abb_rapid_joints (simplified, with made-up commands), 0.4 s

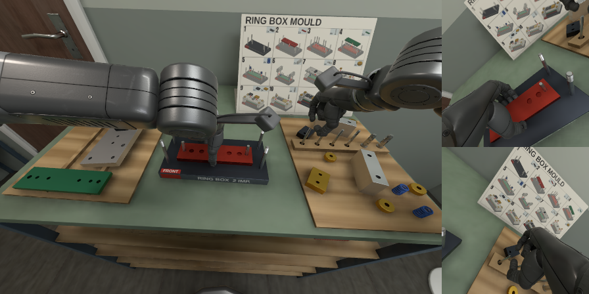R joints 130 65 -90 121 72 -84 63, 529 -278 79, 8 -1 -100, 99 -14 8, 10, tips 17 29 106, 18 65 107, 6 43 75, -10 40 66, -21 39 60. L joints 131 20 -96 113 76 -78 86, 494 -20 37, -1 -1 -100, -98 18 1, 48, tips 15 -15 124, 21 -78 125, 4 -78 125, -12 -78 121, -27 -75 110. Torso joints 112. Base. Head -4 30. Camera 228 -9 336, 68 -7 -73, -7 -100 2
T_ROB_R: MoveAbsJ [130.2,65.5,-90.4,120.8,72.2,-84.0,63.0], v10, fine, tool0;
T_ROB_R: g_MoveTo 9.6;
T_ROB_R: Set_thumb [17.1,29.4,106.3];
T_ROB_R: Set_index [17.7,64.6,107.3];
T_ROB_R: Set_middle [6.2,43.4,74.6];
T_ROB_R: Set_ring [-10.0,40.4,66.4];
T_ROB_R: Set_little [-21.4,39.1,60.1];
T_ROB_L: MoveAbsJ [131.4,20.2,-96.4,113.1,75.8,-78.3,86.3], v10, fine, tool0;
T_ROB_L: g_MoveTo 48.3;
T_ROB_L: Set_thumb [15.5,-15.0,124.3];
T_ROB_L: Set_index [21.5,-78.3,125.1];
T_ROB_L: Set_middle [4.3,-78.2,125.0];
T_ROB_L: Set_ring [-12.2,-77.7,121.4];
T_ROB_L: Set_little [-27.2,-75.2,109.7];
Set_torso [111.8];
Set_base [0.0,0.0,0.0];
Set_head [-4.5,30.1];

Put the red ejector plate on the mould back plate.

T_ROB_R: MoveAbsJ [128.0,65.6,-91.3,122.6,69.1,-82.7,65.1], v50, fine, tool0;
T_ROB_R: g_MoveTo 9.9;
T_ROB_R: Set_thumb [17.2,29.3,106.3];
T_ROB_R: Set_index [17.6,64.2,107.5];
T_ROB_R: Set_middle [6.2,43.3,74.6];
T_ROB_R: Set_ring [-9.3,40.5,66.0];
T_ROB_R: Set_little [-21.4,38.9,59.6];
T_ROB_L: MoveAbsJ [131.3,20.3,-96.4,113.1,75.8,-78.3,86.2], v10, fine, tool0;
T_ROB_L: g_MoveTo 35.7;
T_ROB_L: Set_thumb [15.5,-13.8,124.3];
T_ROB_L: Set_index [21.3,-79.4,125.2];
T_ROB_L: Set_middle [4.3,-79.2,125.0];
T_ROB_L: Set_ring [-12.2,-78.7,121.4];
T_ROB_L: Set_little [-27.2,-76.2,109.7];
Set_base [-0.1,-0.1,0.0];
Set_head [-4.4,30.1];
